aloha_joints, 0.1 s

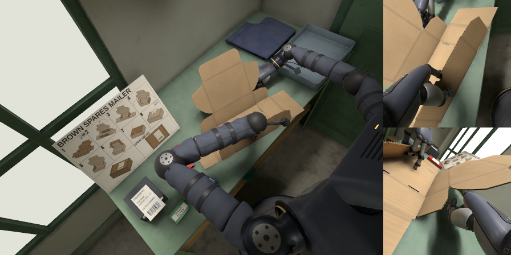R joints 74 31 -80 46 140 -74 -90, 638 -152 810, 0 39 -92, 0 92 39, 0, tips 26 84 87, 26 144 96, 5 40 64, -10 38 59, -21 38 54. L joints 87 27 -92 121 64 -80 70, 412 9 836, -22 10 -97, -87 42 24, 24, tips 19 -52 119, 20 -66 124, 0 -116 128, -13 -50 121, -27 -54 109. Torso joints 575. Camera 69 321 1712, 51 -11 -86, -43 -89 -14
[1.513, 0.470, -1.598, 2.108, 1.124, -1.404, 1.229, 0.25, 0.019, -0.052, 0.119, 0.020, -0.066, 0.124, 0.000, -0.116, 0.128, -0.013, -0.050, 0.121, -0.027, -0.054, 0.109, 1.288, 0.545, -1.391, 0.797, 2.437, -1.286, -1.573, 0.00, 0.026, 0.084, 0.087, 0.026, 0.144, 0.096, 0.005, 0.040, 0.064, -0.010, 0.038, 0.059, -0.021, 0.038, 0.054, 0.575]

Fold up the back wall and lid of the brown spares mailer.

[1.504, 0.465, -1.607, 2.089, 1.134, -1.403, 1.222, 0.10, 0.017, -0.061, 0.114, 0.020, -0.058, 0.122, -0.002, -0.116, 0.128, -0.012, -0.046, 0.119, -0.027, -0.054, 0.109, 1.311, 0.563, -1.424, 0.806, 2.374, -1.234, -1.513, 0.00, 0.027, 0.083, 0.088, 0.026, 0.144, 0.096, 0.006, 0.041, 0.064, -0.010, 0.038, 0.059, -0.020, 0.037, 0.055, 0.574]
